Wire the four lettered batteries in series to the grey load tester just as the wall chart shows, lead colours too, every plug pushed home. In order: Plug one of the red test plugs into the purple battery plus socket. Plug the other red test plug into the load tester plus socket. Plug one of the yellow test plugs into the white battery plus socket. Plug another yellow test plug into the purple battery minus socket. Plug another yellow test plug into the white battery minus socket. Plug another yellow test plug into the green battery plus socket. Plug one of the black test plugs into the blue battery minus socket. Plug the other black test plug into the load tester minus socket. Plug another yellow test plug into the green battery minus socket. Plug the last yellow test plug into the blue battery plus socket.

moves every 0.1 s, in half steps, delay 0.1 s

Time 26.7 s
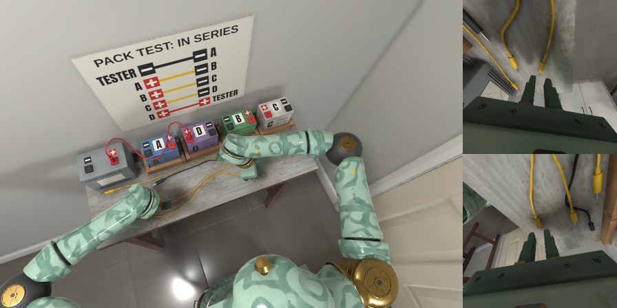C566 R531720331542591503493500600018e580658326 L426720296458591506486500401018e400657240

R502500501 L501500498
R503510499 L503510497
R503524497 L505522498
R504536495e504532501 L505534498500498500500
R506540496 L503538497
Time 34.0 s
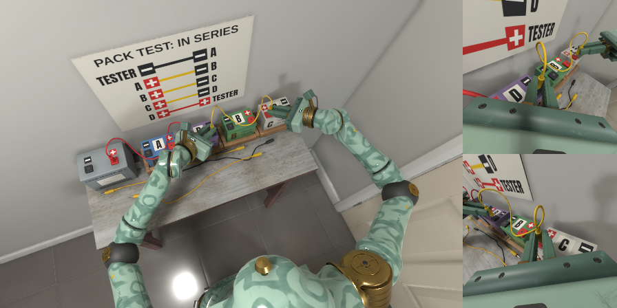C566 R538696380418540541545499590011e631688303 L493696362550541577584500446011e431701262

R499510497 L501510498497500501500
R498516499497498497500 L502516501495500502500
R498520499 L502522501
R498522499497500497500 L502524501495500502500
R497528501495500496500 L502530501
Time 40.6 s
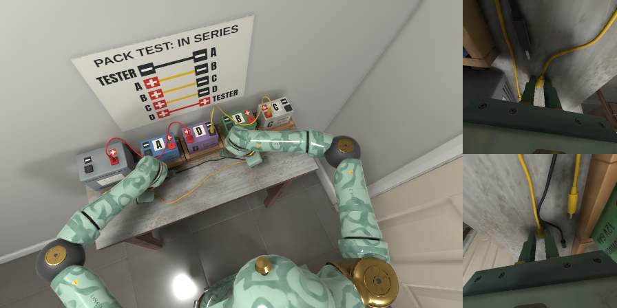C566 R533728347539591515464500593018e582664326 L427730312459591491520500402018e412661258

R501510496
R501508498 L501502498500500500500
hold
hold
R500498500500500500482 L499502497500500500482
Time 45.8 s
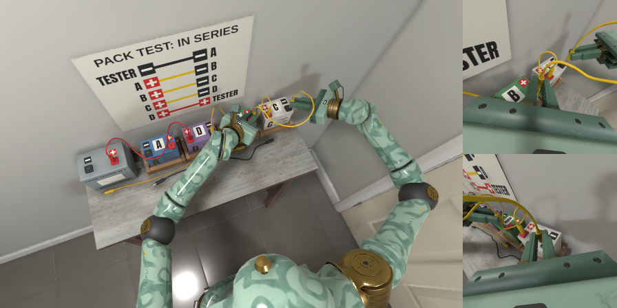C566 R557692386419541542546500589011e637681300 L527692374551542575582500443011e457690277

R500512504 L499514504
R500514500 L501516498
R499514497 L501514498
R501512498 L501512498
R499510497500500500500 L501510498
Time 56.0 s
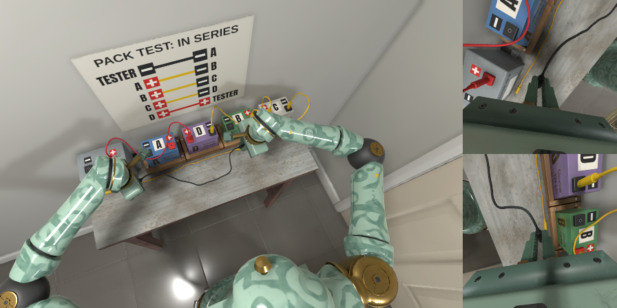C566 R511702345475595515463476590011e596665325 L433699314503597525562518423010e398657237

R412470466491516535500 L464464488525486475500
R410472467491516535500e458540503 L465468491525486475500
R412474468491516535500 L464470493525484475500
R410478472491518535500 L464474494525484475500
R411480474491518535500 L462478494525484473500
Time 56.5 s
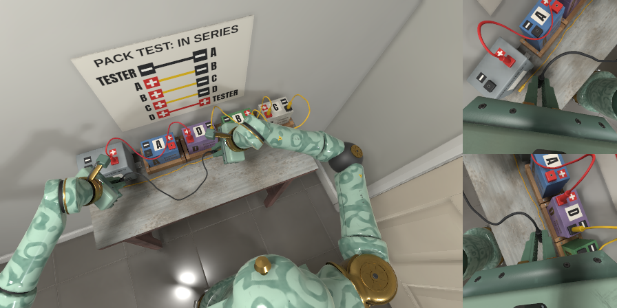C566 R488695336448585512485477596011e585674325 L424691312519586547575517437010e392662219

R411484476491518535500 L461482496525486473500
R411486476491516535500 L460484497526486476500
R410488478491516535500 L461486500526484476500
R411490480491518535500 L461486500525484475500
R410494484491518535500e440560472 L459490501525484475500
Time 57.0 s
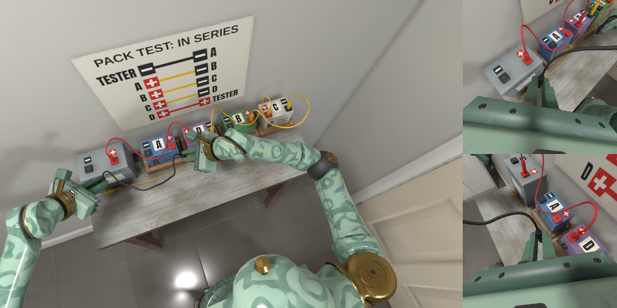C566 R464691330427566515507486599011e571685322 L414687312530567568587511451010e391667204

R411498487491516535500 L458494503526486476500
R414500490491516533500 L462498504526486476500
R420498490492516531500 L464496503524486477500
R441500492495512524500 L473496503517490483500
R462500494498508516500 L480496501511492489500
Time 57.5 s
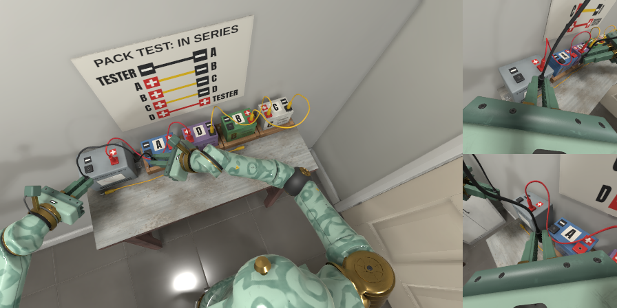C566 R443690328413545520522499598011e556698314 L404686313532545583593501463010e391669195

R482500497 L492498499506496496500
hold
hold
R503500499500502500500
hold
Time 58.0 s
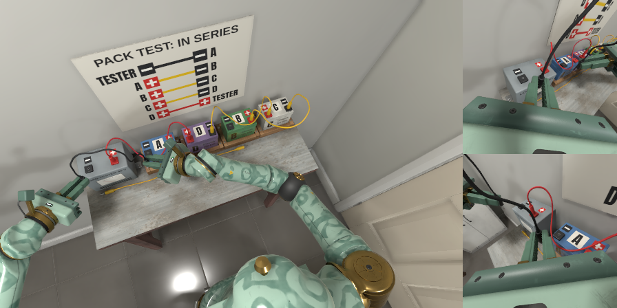C566 R441690327412542522524500597011e555700312 L403686313532542585594500465010e391669194

hold
hold
hold
R502498501
hold
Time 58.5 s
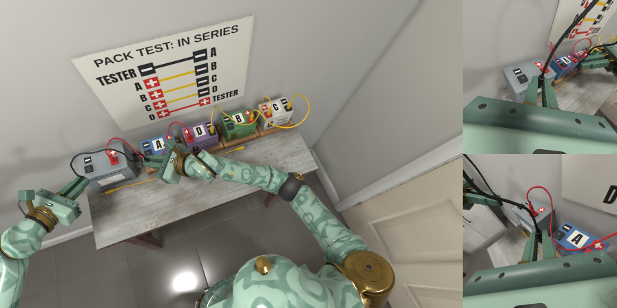C566 R441690327412542522525500597011e555700312 L403686313532542585594500465010e391669194

hold
hold
R498498510 L496502511
R494498521 L490504526
R490498537501500503500 L482506540
R487500544 L477508547503500499500
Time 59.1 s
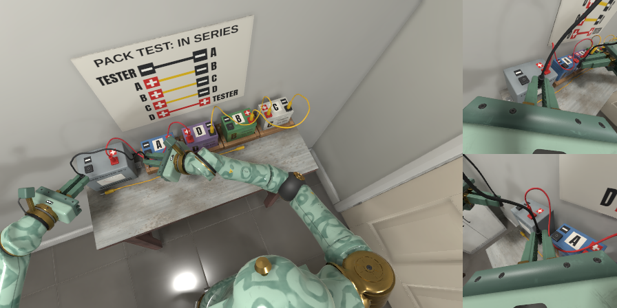C566 R440690330412542522524500597011e554699312 L401687317532542585594500465010e391671199

R489500541 L479510543
R490502531 L484510535
R495504519 L489508522
R498508510 L496508511
R500512504 L499512504
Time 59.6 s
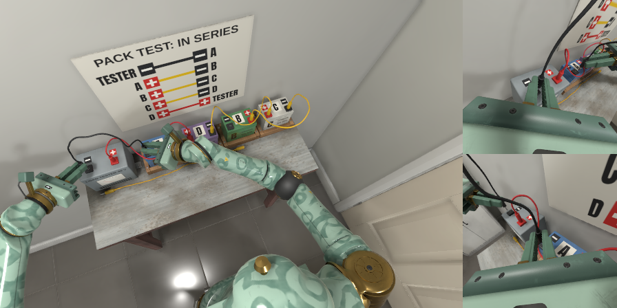C566 R437691339412541522524500597011e552697312 L397689326532541585594500465010e391674208

R500514500 L500512500
R501514498 L501512498
R501512498 L501512498
R501510498 L501510498
R503508499500500500500 L503508499
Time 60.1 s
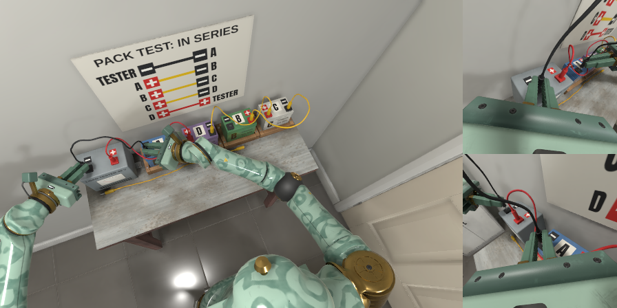C566 R437694339412541522524500597011e552699311 L397693326532541585594500465010e392676208

L503504499
hold
hold
hold
R502510501499500497500 L502506501498500499500
R502516501 L502514501496500500500
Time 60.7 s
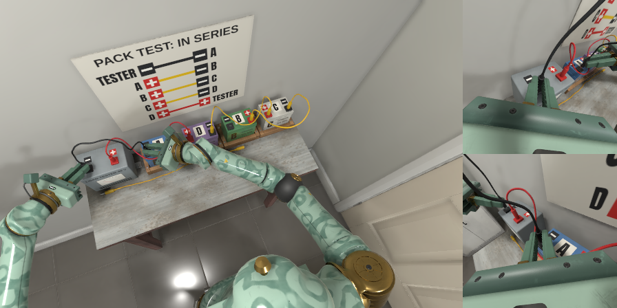C566 R437695339411540522524499597011e552699311 L397693326532541586594500465010e392676208

R502522501498500495500 L502518501
R500522500 L502520501496500500500
R499528502498500493500 L502524501
R499528502 L501524503496502500500
R499526502497500492500 L501524503493502502500
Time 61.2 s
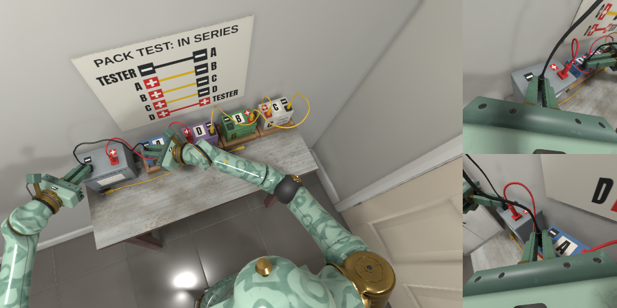C566 R437698339412541522524499597011e552700310 L397696326531542586594501466010e392677208

hold
hold
R502510501497500497500 L502510501498500499500
R503498499498500499500 L503498499501500498500
R503496499 L503494499
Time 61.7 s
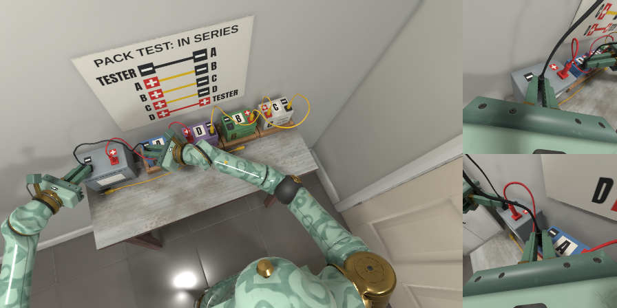C566 R437698339411540522524499597011e552701310 L397696326531541586594501466010e392677208

hold
hold
R503496499500500500517 L503494499501502498518
hold
hold
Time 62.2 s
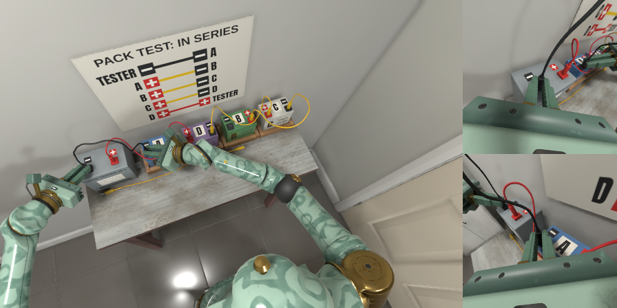C566 R437697339411541522524500597027e552700311 L397695327532542585594500465028e392676208

hold
R505498498499500497500 L498500495499500502500
R515496495500498494500 L495498485496502505500
R531494491501496487500 L494494472492504510500
R547492484501494481500 L496494460486508514500
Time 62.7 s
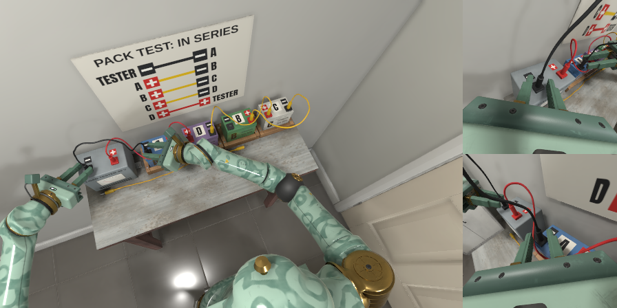C566 R439697339413544521523499597028e555699313 L396695325532544584593501464028e391675206

R561494476502492473500 L504498457480512518500
R569498471502490468500 L512504458476514523500
R573502466501490464500 L520508460475514525500
R576502465501490464500 L523508464474514524500
R573504466501488464500 L522510466474516524500
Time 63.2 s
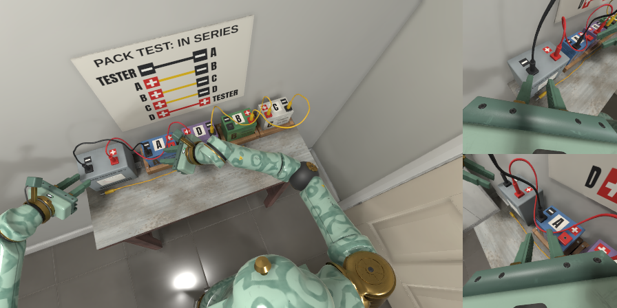C566 R456697332425564517515492599028e566688320 L398696314530564571588511453028e391670204

R571506472499488463500 L523512468473516526500
R571508478500488461500 L522514472473516526500
R569510482502488462500 L520514476473514526500
R569512488502488462500 L519516478474514524500e501480526
R568514490499488463500 L518516477474516524500
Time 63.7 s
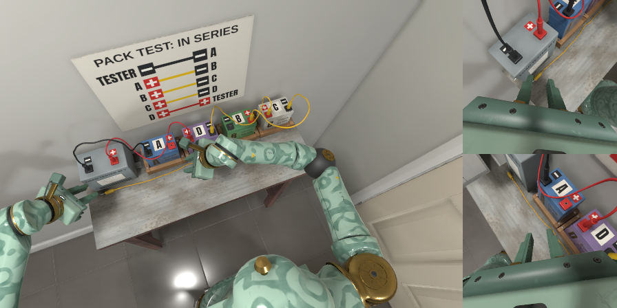C566 R474699326449585512502487599028e572675325 L403699307520585549577517438028e391666209

R567514494499490463540 L517518479474516524540
R563516497502488462540e505462504 L515520482473516526540
R562518505502488462532 L513520488475516527529
R560520512501490464500 L511522489475514527500
R558520516501490464500 L510524491474514524500
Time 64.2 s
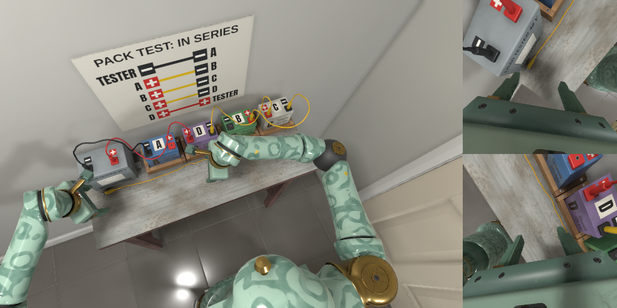C566 R491704326478597510488487598078e575666326 L407705302504596526563517424078e392662218

R558522516501490464500 L509524493474514524500
R557522520501488464500 L508524495473516526500
R556524528501490464500 L508524497475516527500
R553526534504490463500 L506526500475514525500
R549528538504490463500 L504528506475514525500
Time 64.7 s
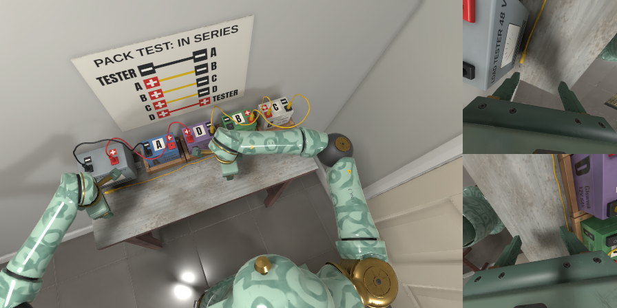C566 R506711333509599511475492596078e574657325 L409711301483599504549511413078e396658231

R547528540503488465500 L505530508474514524500
R547526540502490467500 L505528508475514525500
R540522535502492473500 L504522506479512520500
R527514523502494479500 L501514503486508514500
R515508512501496487500 L500508500493506508500
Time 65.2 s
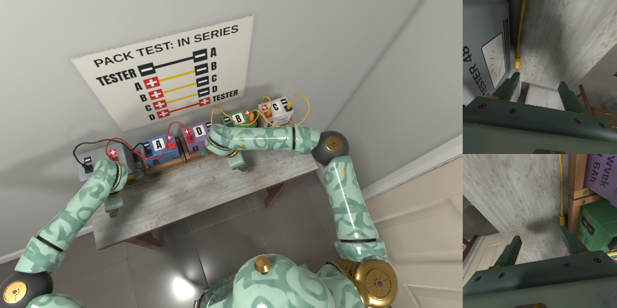C566 R517718343536592514465499594078e568654324 L410718303463592486537501407078e403656245

R505502504 L500502500
hold
hold
hold
hold
R492508499 L509508505
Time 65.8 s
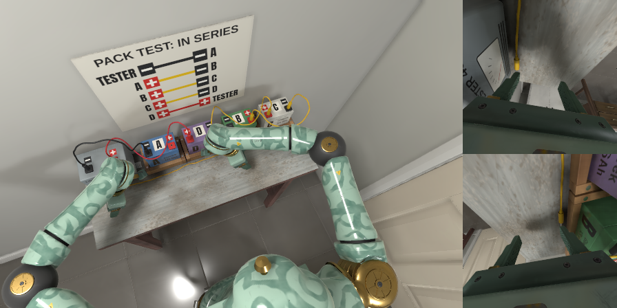C566 R518718344540591515464500593078e567654324 L410719303461591485535500406078e403656245

R481520499 L514520514
R477532499 L514530518
R478536502 L512534518
R487534501 L508532512
R496530500 L502528505
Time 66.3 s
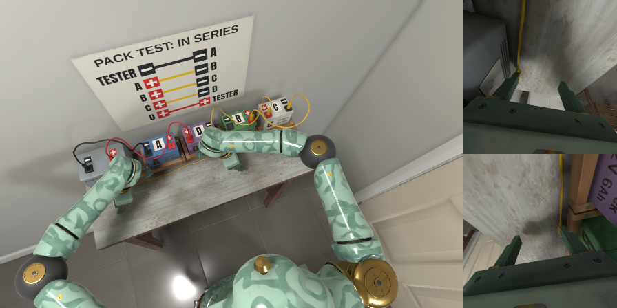C566 R513726344540591515464500593078e562659323 L413726307461591485536500407078e406660250

R500520500 L499520502
R500514500 L501514498499500502500
R501506498 L502506494
R502502494500500500460 L504504489500500500460
R504500491500500500460 L507502483500500500460
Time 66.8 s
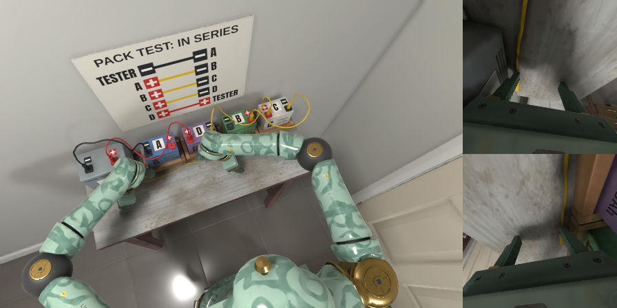C566 R513729344539591515464500593057e561661323 L413729307460591485535501407069e406662250

R504500489500500500461 L507502477498500499460
R504500489e506508502 L508502473498500499479
R504498489 L508500475
R505486491 L505488481
R508474497 L501476487
